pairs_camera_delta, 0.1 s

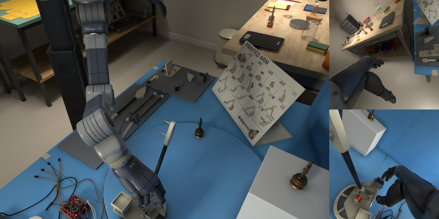R -48 228 687, 2 76 66, 84 35 -42, 54, tips 15 13 124, 24 81 126, 6 81 125, -10 40 66, -22 39 59. L -59 -555 1527, 1 76 65, -100 6 -5, 96, tips 15 12 123, 21 -106 124, 4 -106 125, -13 -107 122, -28 -104 102. Base. Camera 816, -1 -76 -65

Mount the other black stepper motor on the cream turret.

R: position x=-25 y=-37 z=+25 rotation rx=+1.0 ry=+0.3 rz=-0.3 thumb thumb_x=+0 thumb_y=+0 thumb_z=+0 index index_x=+0 index_y=+0 index_z=+0 middle middle_x=+0 middle_y=+0 middle_z=+0 ring ring_x=+0 ring_y=+0 ring_z=-1 little little_x=+0 little_y=+0 little_z=-1 | L: position x=+0 y=+0 z=+0 rotation rx=-0.1 ry=+0.0 rz=+0.0 | base forward=+0 left=+0 turn_left=+0.0
